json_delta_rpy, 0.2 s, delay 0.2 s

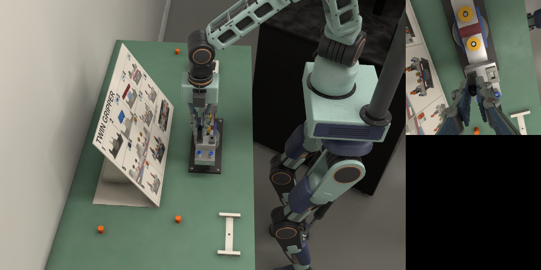R 421 205 167, 0 -1 -100, -100 -1 0, 11. Base. Camera 360 1154 1144, 4 -69 -73, -100 -7 1

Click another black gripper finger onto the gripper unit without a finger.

{"arm": {"position": {"x": 0.7, "y": 0.3, "z": -6.8}, "grip": 0.00}}
